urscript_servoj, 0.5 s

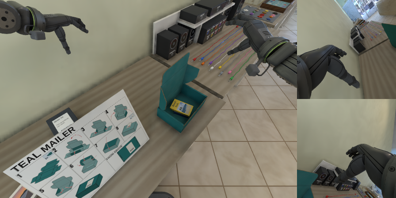R joints 31 75 -23 126 24 -29 58, 558 -263 1252, 74 25 -62, 60 17 78, 77, tips 13 -6 105, 18 84 105, 4 84 105, -10 84 102, -23 83 88. L joints 114 66 -106 102 94 -37 8, 592 249 1227, 29 -17 -94, -81 47 -34, 81, tips 13 12 103, 18 -87 105, 3 -91 104, -11 -91 102, -23 -89 85. Torso joints 822. Base. Head 0 52. Camera 130 -1 1485, 61 0 -79, 0 -100 0
servoj([0.5427, 1.3044, -0.4086, 2.2016, 0.4269, -0.5141, 1.0127]) # right
rq_move(12) # right
set_thumb([0.013, -0.006, 0.105]) # right
set_index([0.018, 0.084, 0.105]) # right
set_middle([0.004, 0.084, 0.105]) # right
set_ring([-0.010, 0.084, 0.102]) # right
set_little([-0.023, 0.083, 0.088]) # right
servoj([1.9904, 1.1573, -1.8480, 1.7862, 1.6367, -0.6517, 0.1416]) # left
rq_move(0) # left
set_thumb([0.013, 0.012, 0.103]) # left
set_index([0.018, -0.087, 0.105]) # left
set_middle([0.003, -0.091, 0.104]) # left
set_ring([-0.011, -0.091, 0.102]) # left
set_little([-0.023, -0.089, 0.085]) # left
set_torso([0.822])
set_base([0.000, 0.000, 0.0000])
set_head([-0.0006, 0.9064])

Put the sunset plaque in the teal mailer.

servoj([0.5379, 1.3078, -0.4044, 2.2047, 0.4241, -0.5136, 1.0174]) # right
rq_move(13) # right
set_thumb([0.013, -0.005, 0.105]) # right
set_little([-0.023, 0.084, 0.088]) # right
servoj([1.9921, 1.1594, -1.8479, 1.7899, 1.6344, -0.6525, 0.1444]) # left
set_index([0.018, -0.091, 0.103]) # left
set_middle([0.003, -0.092, 0.105]) # left
set_base([-0.063, 0.016, 0.2776])
